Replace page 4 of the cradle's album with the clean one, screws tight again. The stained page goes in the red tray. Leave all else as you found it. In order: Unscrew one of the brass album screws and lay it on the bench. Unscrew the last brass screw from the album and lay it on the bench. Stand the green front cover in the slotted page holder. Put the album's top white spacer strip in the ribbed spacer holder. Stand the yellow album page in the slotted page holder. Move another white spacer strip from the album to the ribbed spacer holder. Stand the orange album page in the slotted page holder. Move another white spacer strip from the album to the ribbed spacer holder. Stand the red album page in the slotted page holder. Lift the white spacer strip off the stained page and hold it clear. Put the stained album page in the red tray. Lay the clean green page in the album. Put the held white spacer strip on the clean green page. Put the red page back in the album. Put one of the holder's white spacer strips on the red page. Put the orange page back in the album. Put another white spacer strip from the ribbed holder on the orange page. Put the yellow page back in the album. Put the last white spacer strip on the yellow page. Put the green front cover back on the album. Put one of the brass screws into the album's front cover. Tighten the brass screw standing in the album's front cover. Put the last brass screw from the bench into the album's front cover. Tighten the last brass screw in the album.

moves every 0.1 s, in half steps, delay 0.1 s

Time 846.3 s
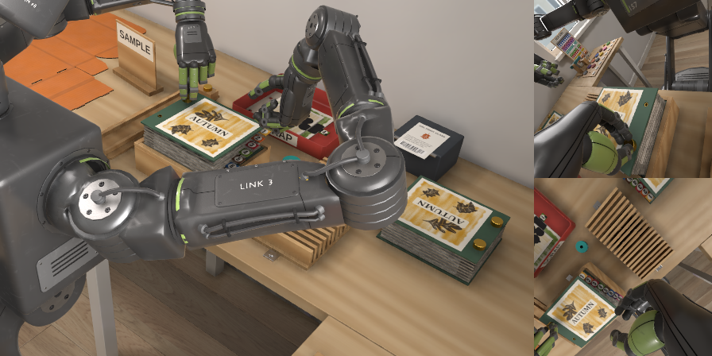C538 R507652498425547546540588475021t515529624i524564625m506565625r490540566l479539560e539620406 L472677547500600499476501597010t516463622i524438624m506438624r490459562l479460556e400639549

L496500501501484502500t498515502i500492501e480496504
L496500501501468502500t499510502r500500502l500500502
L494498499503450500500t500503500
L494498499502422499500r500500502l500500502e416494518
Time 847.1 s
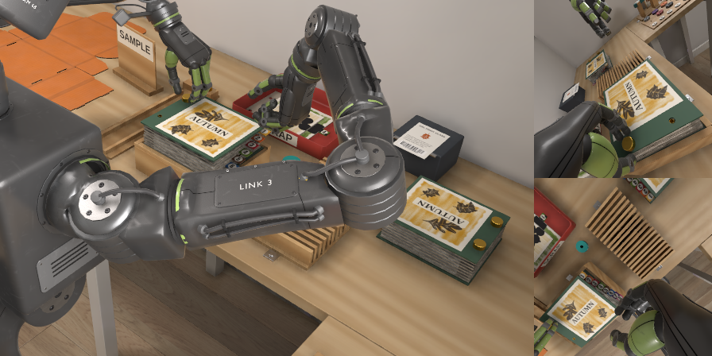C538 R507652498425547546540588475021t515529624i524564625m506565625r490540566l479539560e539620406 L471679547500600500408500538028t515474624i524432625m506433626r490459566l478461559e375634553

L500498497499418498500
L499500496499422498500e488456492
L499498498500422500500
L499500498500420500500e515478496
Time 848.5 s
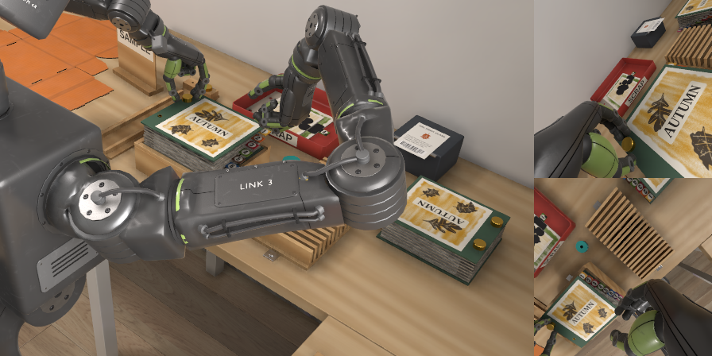C538 R507652498425547546540588475021t515529624i524564625m506565625r490540566l479539560e539620406 L471679546500600500413500451028t515474624i524432625m506433626r490459566l478461559e374625551

hold
Lt500491500i500509500m500506499
Lt500490500i500510500
Lt500496500i500505500m500505500
Lt500496500i500499499m500504500
Lt501497499i499504499m500501500
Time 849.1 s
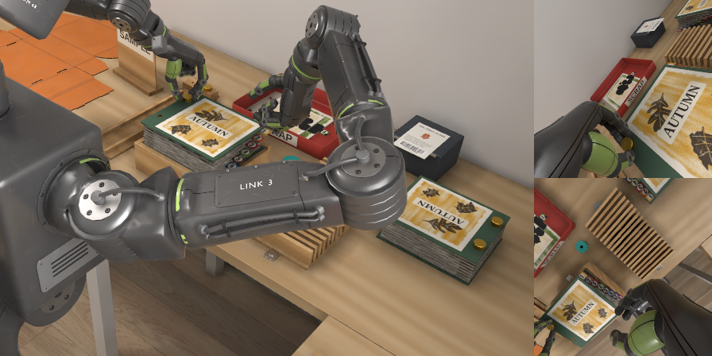C538 R507652498425547546540588475021t515529624i524564625m506565625r490540566l479539560e539620406 L471679546500600500413500451016t515468624i524437626m506438625r490459566l479461559e374625551

Lt502484495i498511497m500506497r500500498l500499499
Lt503476491i498515496m500510495r500500497l501500497
Lt502478491l501499497
Lt502478491m499510495r500500497
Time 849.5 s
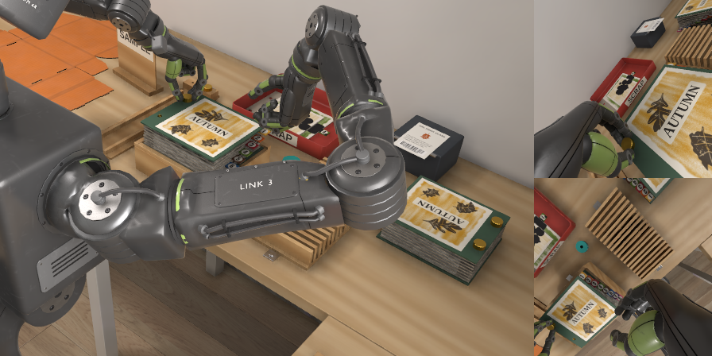C538 R507652498425547546540588475021t515529624i524564625m506565625r490540566l479539560e539620406 L471679546500600500413500451013t515466624i524439626m506439625r490459564l479461557e374625551

Lr500500497l501500498
Ll500500498
L497500500r500500497l500500498
hold
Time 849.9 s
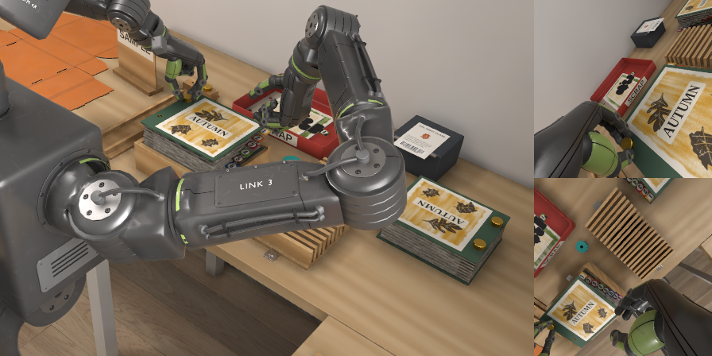C538 R507652498425547546540588475021t515529624i524564625m506565625r490540566l479539560e539620406 L471679546501600500413501451012t515466624i525439626m505439624r490459559l479460553e374625551

Lt503479492r500499497l500499498
Ll500499498
Lt503477491i497514495m500511495
L499500498500502500500t503474489i497516494r499499498l500499498
L499500498500508500500t504472488i496517494m500513494
L497500500500516500500t504470486i496518493m500514493r499499499
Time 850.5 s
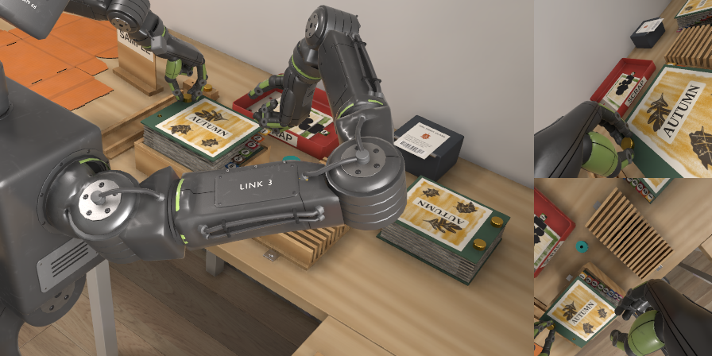C538 R507652498425547546540588475021t515529624i524564625m506565625r490540566l479539560e539620406 L471679546501600500412501453012t515465624i525439626m505439624r490458556l478459551e374625551

L498500501500526500500t504471487m500514494r500499499
L498500501500534500500t503471487i497518493m500513494
L499500498500538500500t501472487m500512494
L499500498500540500500t500473488i496517493m500511494
